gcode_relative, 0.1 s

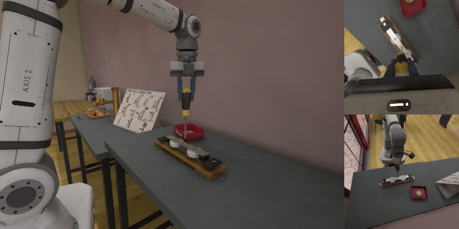R 503 128 1085, 0 1 -100, 95 -31 0, 30. Camera 220 -402 1170, 39 89 -24, 92 -40 0

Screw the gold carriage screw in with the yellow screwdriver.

G91 G1 X0.0 Y0.0 Z0.0 A-0.1 B-0.1 C12.3 S21.0
